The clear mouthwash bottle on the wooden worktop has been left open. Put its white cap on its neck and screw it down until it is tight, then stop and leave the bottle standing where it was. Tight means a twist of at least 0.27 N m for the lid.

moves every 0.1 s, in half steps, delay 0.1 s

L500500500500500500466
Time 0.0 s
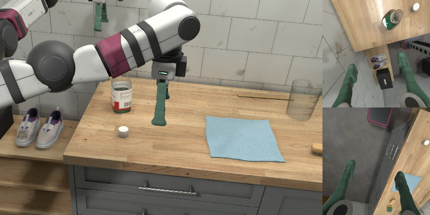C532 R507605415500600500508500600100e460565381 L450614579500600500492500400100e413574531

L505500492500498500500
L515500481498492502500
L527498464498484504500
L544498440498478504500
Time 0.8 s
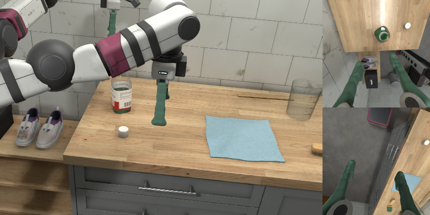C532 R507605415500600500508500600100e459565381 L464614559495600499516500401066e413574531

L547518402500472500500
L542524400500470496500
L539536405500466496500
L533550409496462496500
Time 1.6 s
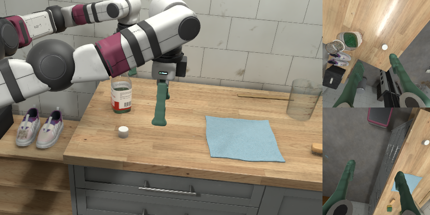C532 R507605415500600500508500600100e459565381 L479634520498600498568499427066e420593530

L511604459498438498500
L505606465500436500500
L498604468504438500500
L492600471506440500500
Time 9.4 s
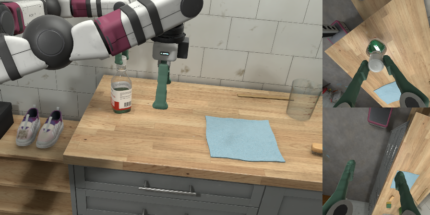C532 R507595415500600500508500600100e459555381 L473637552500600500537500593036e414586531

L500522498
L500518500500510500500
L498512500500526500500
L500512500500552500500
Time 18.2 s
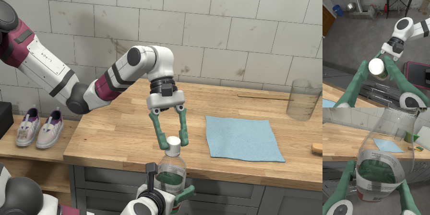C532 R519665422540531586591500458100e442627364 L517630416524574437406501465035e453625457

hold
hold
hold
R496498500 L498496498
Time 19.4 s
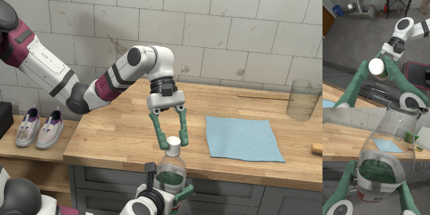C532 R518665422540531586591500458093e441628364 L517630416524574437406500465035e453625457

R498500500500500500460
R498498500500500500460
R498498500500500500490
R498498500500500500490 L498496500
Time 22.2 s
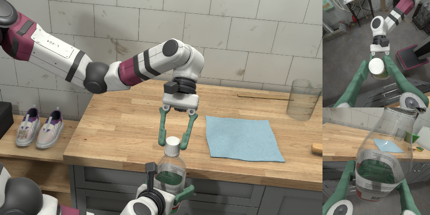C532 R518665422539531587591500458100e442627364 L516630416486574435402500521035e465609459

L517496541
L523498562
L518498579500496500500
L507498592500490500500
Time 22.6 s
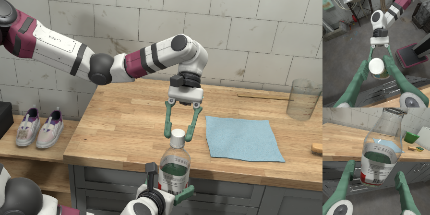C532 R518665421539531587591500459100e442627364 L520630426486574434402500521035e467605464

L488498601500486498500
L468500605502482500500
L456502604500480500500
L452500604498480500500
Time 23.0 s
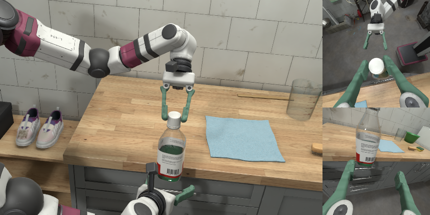C532 R519665422539531587591500459100e442627364 L517631449495575434400501508035e462608481

L452500604500478502500
L452502606500478502500
L452502606498478500500
L452502604500478500500
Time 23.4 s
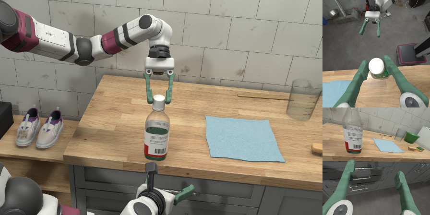C532 R518665422539531587591500459100e442627364 L507632473506574433400501491035e446610505

L452502604500478500500
L452500606500478502500
L452500606500478502500
L452502606500478500500
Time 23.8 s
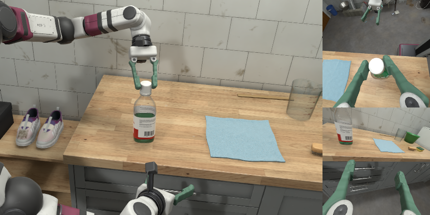C532 R518665422539531587591500459100e442627364 L496633496518574435403500474035e427600523

L452502604502478500500
L452500604502478502500
L454500606502478502500
L454502606500478500500
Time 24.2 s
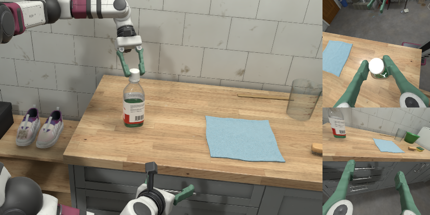C532 R518665422539531587591500459100e442627364 L486633520529574439409500458035e413586531

L454502602500480500500
L455504598502480502500
L464508579502482502500
L472514558500488502500
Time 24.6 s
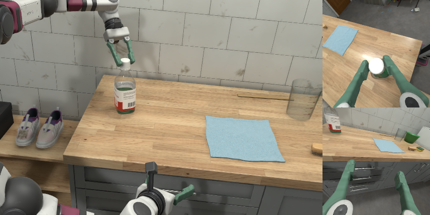C532 R518665422539531587591500459100e442627364 L477635543538574445417501444035e410582532

L484518531500494502500
L493520511
L498514500502498500500
L500506498
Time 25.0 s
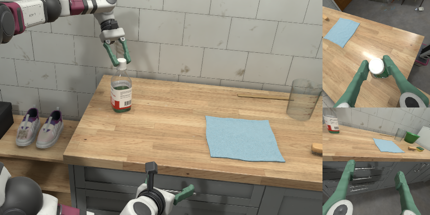C532 R518665422539531587591500459100e442627364 L474639550540574446420500440035e413585531

L498500498500500500500
hold
hold
hold
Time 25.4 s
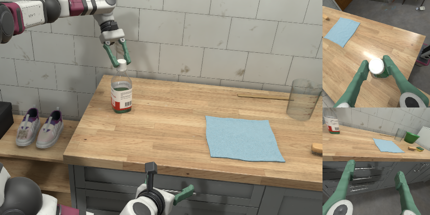C532 R518665422539531587591500459100e442627364 L474639549541574447420501440035e413586531

hold
hold
R500500500
hold
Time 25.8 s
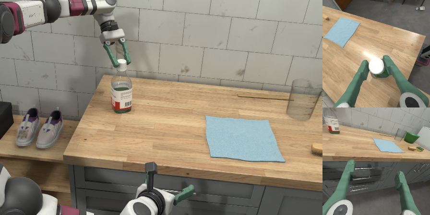C532 R518665422539531587591500459100e442627364 L474639549541574447420500440035e413586531

hold
hold
L500500498500500500519
hold
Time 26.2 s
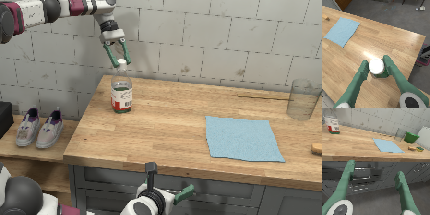C532 R518665422539531587591500459100e442627364 L474639549541574447420501440035e413586531

hold
hold
L500500498
hold
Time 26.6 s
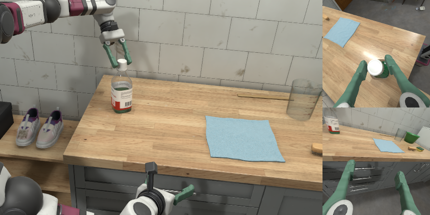C532 R518665422539531587591500459100e442627364 L474640549541574447420500440048e413586531

hold
hold
L496496504500498500526
L491488511500496500500
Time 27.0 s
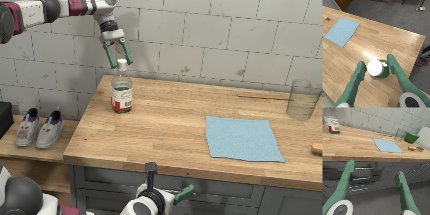C532 R518665422539531587591500459100e442627364 L474639549541574447420500439055e413586531

L480474524500492500500
L467458537500488500500
L459448543500484500500
L457446545498484500500
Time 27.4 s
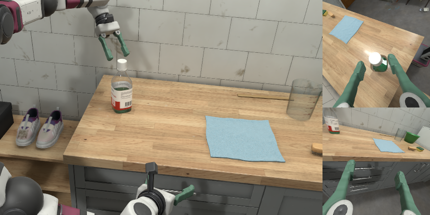C532 R518665422539531587591500459100e442627364 L468633556545574450425501434062e410581532

L463454539498486500500
L476468526500490500500
L487484513
L496494504
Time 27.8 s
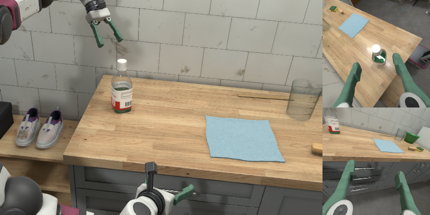C532 R518665422539531587591500459100e442627364 L461624563549574455432500427081e409574532

hold
hold
hold
hold
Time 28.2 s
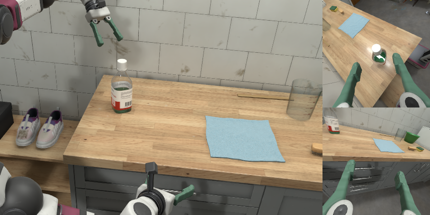C532 R518665422539531587591500459100e442627364 L461624564549574454432500427081e410574532

hold
hold
hold
hold
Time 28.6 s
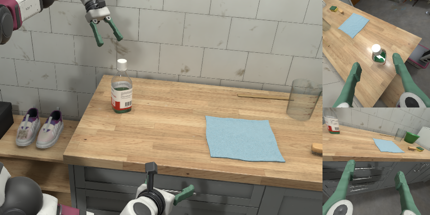C532 R518665422539531587591500459100e442627364 L461624564549574454432500427081e410574532

hold
hold
hold
hold
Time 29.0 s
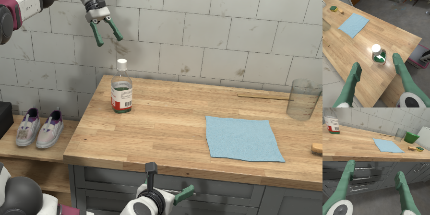C532 R518665422539531587591500459100e442627364 L461624564549574454432500427081e410574532

done
